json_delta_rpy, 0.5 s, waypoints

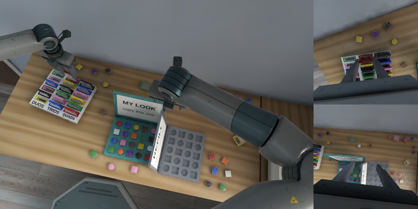R 553 -309 276, 22 -3 -98, -15 -99 0, 84. L 699 162 90, 0 0 -100, -23 -97 0, 51. Camera 251 -254 978, 38 -2 -93, 14 -99 7

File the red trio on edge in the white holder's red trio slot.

{"right": {"position": {"x": 75.5, "y": 56.6, "z": -64.1}, "rotation": {"roll": 0.0, "pitch": -0.6, "yaw": 0.0}, "grip": 0.48}, "left": {"position": {"x": 0.4, "y": 1.1, "z": -30.1}, "grip": 0.48}}
